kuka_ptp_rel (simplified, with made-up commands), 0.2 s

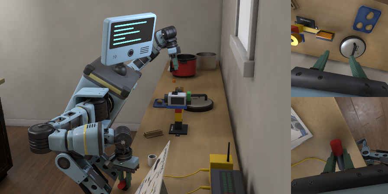R joints 121 116 -91 131 90 -89 -59, 260 -511 24, 0 1 -100, -96 28 1, 21. L joints 156 65 -79 115 -67 113 -123, 402 323 300, 21 -1 -98, -1 100 -1, 58. Torso joints 346. Base. Camera 553 -1615 792, -17 93 -33, 99 17 -3

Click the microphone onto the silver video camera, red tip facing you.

R: PTP_REL {A1 2.31, A2 -0.34, A3 2.11, A4 0.37, A5 2.03, A6 -3.79, A7 2.26}
R: GRIP(9.7)
